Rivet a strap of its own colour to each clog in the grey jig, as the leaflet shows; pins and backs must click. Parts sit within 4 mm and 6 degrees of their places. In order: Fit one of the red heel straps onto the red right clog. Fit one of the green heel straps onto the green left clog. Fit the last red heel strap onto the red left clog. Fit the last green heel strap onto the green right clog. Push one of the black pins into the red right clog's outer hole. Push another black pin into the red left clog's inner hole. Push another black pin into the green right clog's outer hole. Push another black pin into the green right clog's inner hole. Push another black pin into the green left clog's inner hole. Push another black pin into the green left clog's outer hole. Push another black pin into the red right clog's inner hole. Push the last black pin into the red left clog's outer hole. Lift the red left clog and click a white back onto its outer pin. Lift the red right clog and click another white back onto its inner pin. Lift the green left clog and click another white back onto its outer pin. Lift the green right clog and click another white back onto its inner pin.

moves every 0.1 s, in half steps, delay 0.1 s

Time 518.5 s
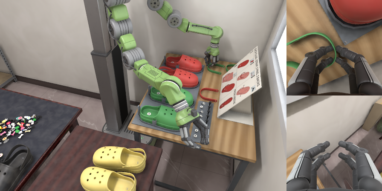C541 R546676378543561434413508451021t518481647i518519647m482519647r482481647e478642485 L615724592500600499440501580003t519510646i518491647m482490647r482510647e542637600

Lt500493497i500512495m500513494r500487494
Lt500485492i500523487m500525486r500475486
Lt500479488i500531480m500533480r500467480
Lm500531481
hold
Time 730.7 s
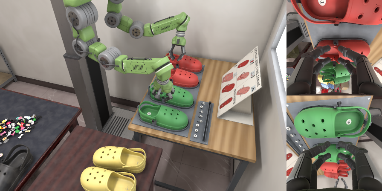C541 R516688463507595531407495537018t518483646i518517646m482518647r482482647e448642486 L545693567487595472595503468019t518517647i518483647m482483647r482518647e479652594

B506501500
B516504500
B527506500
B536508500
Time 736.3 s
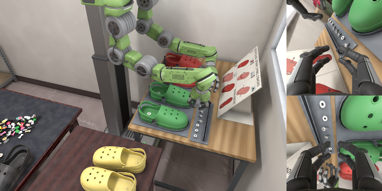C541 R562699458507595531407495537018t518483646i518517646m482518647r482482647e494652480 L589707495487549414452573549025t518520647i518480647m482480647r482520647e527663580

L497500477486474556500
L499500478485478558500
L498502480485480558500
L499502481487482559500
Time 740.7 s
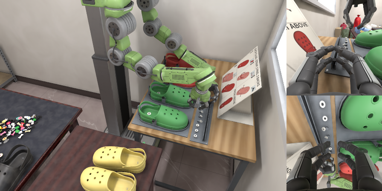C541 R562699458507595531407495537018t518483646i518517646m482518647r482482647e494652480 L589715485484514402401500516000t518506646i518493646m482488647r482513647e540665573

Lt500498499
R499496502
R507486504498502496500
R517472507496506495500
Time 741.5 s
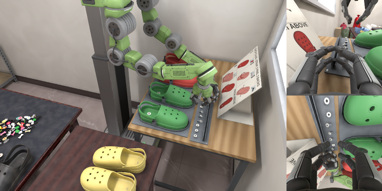C541 R566693459511595528409499541018t518483646i518517646m482518647r482482647e495651481 L589715485484513402401500516000t518506646i518493646m482488647r482513647e540665573

R505488503499502497500
hold
hold
hold
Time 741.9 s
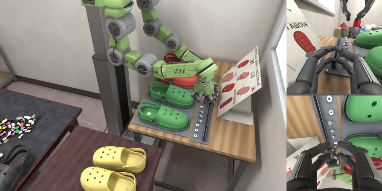C541 R568691459514595526410502543018t518483646i518517646m482518647r482482647e495650481 L589715485484513402401500516000t518506646i518493646m482488647r482513647e540665573

hold
R499498502
hold
R500498504
hold
R499500502
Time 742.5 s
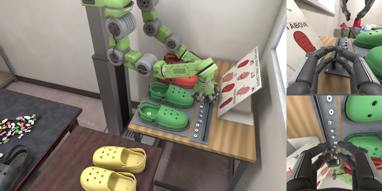C541 R568691460514595527409502542018t518483646i518517646m482518647r482482647e495650481 L589715485484514402401500516000t518506646i518493646m482488647r482513647e540665573

hold
hold
L499492502
L499484502
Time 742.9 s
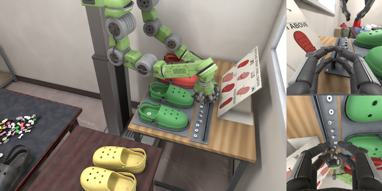C541 R568691460514595527409502543018t518483646i518517646m482518647r482482647e495650481 L589715485484514402401500516000t518506646i518493646m482488647r482513647e540665573

L499474502
L497470501
L497462501
L497454501
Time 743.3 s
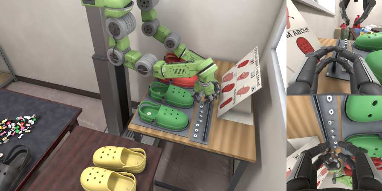C541 R568691460514595527409502542018t518483646i518517646m482518647r482482647e495650481 L589710485484514402401500516000t518506646i518493646m482488647r482513647e538664574

L499442502
L499434502
L497432501
L497440501
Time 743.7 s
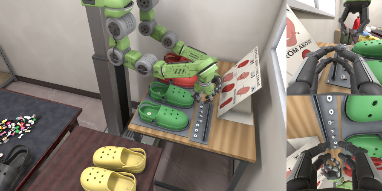C541 R568691460514595527409502542018t518483646i518517646m482518647r482482647e495650481 L589697485484514402401500516000t518506646i518493646m482488647r482513647e534662576

L497454501
L499468502
L499482502
hold
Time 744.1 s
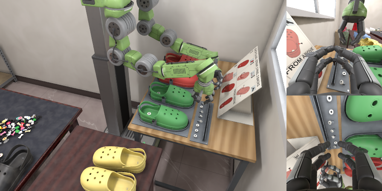C541 R568691460514595527409502542018t518483646i518517646m482518647r482482647e495650481 L589689485484514402401500516000t518506646i518493646m482488647r482513647e531660577

hold
hold
B497499500
B488498500
B475495500
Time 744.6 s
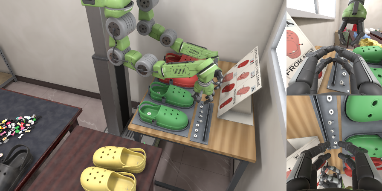C541 R568691460514595527409502543018t518483646i518517646m482518647r482482647e494650481 L589688485484514402401500516000t518506646i518493646m482488647r482513647e531660577

R491494504498500499500 B461492500
R486492504 B450489500
B443487500
B440487500
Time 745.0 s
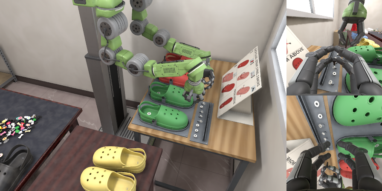C541 R553691462514596526409502542018t518483646i518517646m482518647r482482647e478650484 L574689487484513402401500516000t518506646i518493646m482488647r482513647e515660580

B442488500
B447489500
B457490500
B468493500
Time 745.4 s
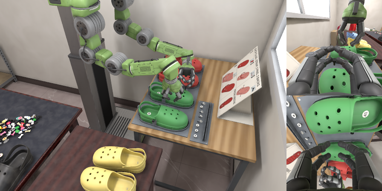C541 R527691465514596526410502542018t518483646i518517646m482518647r482482647e454651487 L548688490484514402401501516000t518506646i518493646m482488647r482513647e491660583

B482496500
hold
hold
hold
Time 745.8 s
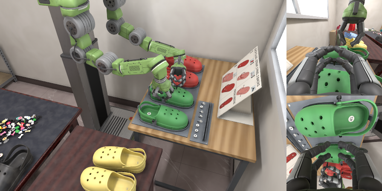C541 R517691467515595526410502543018t518483646i518517646m482518647r482482647e445651488 L538688492484514402401501516000t518506646i518493646m482488647r482513647e481660584

hold
hold
hold
hold
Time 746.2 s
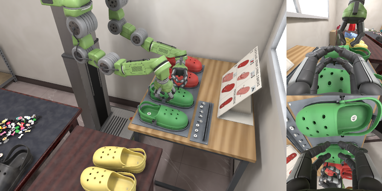C541 R519691466514596526409502542018t518483646i518517646m482518647r482482647e445651488 L540689491484513402401500516000t518506646i518493646m482488647r482513647e482660584

hold
hold
hold
L499496518504506486500
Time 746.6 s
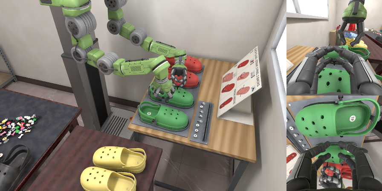C541 R518691466514596526409502542018t518483646i518517646m482518647r482482647e445651488 L540688491484514402401500516000t518506646i518493646m482488647r482513647e482660584

L498490536506512469500
L499488550509518457500
L501490558509522448500
L504492565510526443500
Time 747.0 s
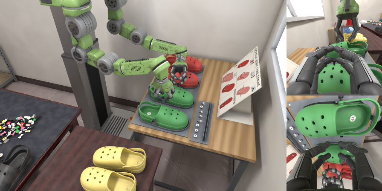C541 R518691466514596526409502542018t518483646i518517646m482518647r482482647e445651488 L540687498480521404405518524000t518506646i518493646m482488647r482513647e481659586

L507490568510530443500
L510492570510532443500
L512494571510534443500
L512496571510536443500
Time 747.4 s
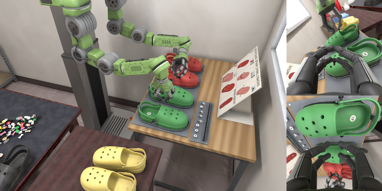C541 R518691466514596526409502542018t518483646i518517646m482518647r482482647e445651488 L541686512474537411426552544000t518506646i518493646m482488647r482513647e483657589

L515496573509538445500
L517496574508542447500
L520498574507544448500
L520500576508544449500
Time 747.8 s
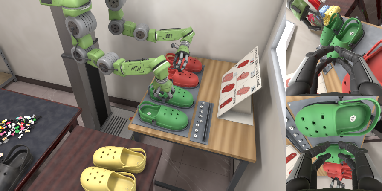C541 R518691467514596526409502542018t518483646i518517646m482518647r482482647e445651488 L544686528469554422466571562000t518506646i518493646m482488647r482513647e487655592

L522502577507546451500
L524500578506548453500
L525502581507550456500
L525504581509552457500
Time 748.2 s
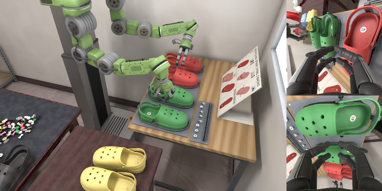C541 R518691467514596526409502542018t518483646i518517646m482518647r482482647e445651488 L549687545468569435515571569000t518506646i518493646m482488647r482513647e493651594

L525504581510552459500
L525502584510554462500
L524502586512556463500
L524502586513558466500
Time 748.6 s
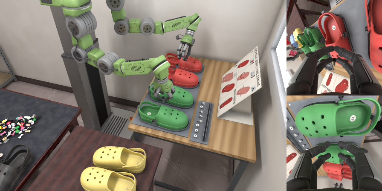C541 R518691467514596526409502542018t518483646i518517646m482518647r482482647e445651488 L555689563469582452559556558000t518506646i518493646m482488647r482513647e497646597

Re503502499 L523500587514558469500e515462511
L524498590514558471500e512474511
L523500592515560474500e512490511
L520500593517562478500e510498510
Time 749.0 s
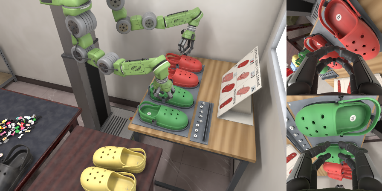C541 R518691467514596526409502542018t518483646i518517646m482518647r482482647e445651488 L560689582473592472589535530000t518506646i518493646m482488647r482513647e500639599

L519496594518560480500e506500510
L517496591519558483500e504508509
L512500583520554486500
L508506567517544491500e499520506
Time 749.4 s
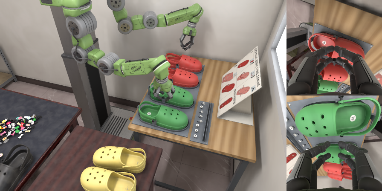C541 R518691467514596526410502543018t518483646i518517646m482518647r482482647e445651488 L565689603480598494598520491000t518506646i518493646m482488647r482513647e501639602

Re503496499 L504510549515532495500e498518503
Re503496499 L502512529509518496500e499516502
L499512513504508498500
L500506504
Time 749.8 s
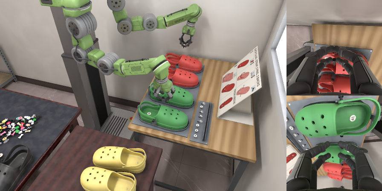C541 R518691467514596526409502542018t518483646i518517646m482518647r482482647e445651488 L567692615484598508593517469000t518506646i518493646m482488647r482513647e501643603

hold
hold
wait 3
L497498498
hold
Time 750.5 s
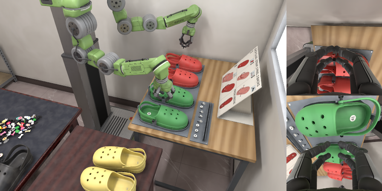C541 R518691467514596526409502542018t518483646i518517646m482518647r482482647e445651488 L567693615485598509593517468000t518506646i518493646m482488647r482513647e501644603

L496498500
hold
hold
L496512500
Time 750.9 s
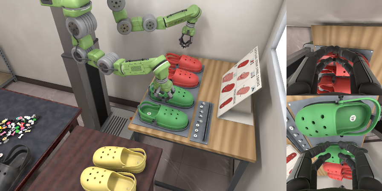C541 R518691467514596526409502542018t518483646i518517646m482518647r482482647e445651488 L567693615485598509593517468000t518506646i518493646m482488647r482513647e500644603

L493530500
L489544503
L488550505
L488552505
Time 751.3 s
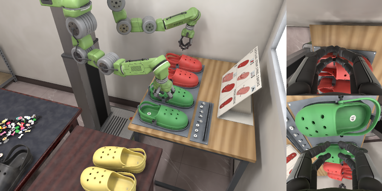C541 R518691467514596526409502542018t518483646i518517646m482518647r482482647e445651488 L566698615485598509593517468000t518506646i518493646m482488647r482513647e499648603

L489548503
L490538501
L493530500
L495518501
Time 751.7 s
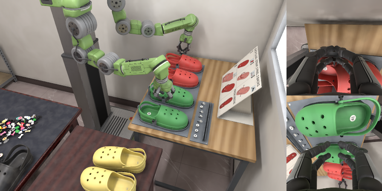C541 R518691467514596526409502542018t518483646i518517646m482518647r482482647e445651488 L564709616485598509593517468000t518506646i518493646m482488647r482513647e497655603

L496508500
hold
hold
hold
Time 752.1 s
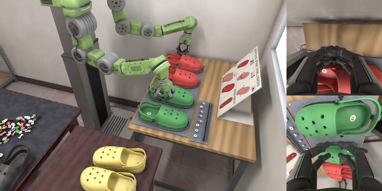C541 R518691467514596526409502542018t518483646i518517646m482518647r482482647e445651488 L563711616485598509593517468000t518506646i518493646m482488647r482513647e496657603

hold
L498500496
L496500495499500502500
L496500495496500502500
L496500495492498502500
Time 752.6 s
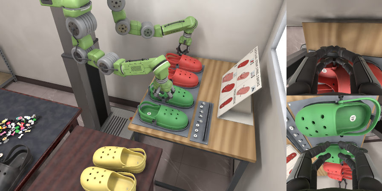C541 R518691467514596526409502542018t518483646i518517646m482518647r482482647e445651488 L563712616484598508593518468000t518506646i518493646m482488647r482513647e496657603

L496502495489498503500
L496502495488498505500
L496502495489498503500
L494502494492498502500
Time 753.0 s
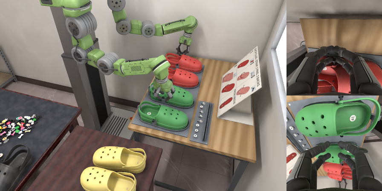C541 R518691467514596526409502542018t518483646i518517646m482518647r482482647e445651488 L563712614481598500593518468000t518506646i518493646m482488647r482513647e497655605

L494500494
L495498493
L495498493
L497498494
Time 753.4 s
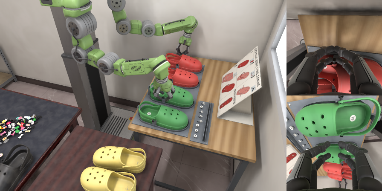C541 R518691467514596526409502542018t518483646i518517646m482518647r482482647e445651488 L562713613481598498593517468000t518506646i518493646m482488647r482513647e497655605

L498500496
L497500498
hold
hold
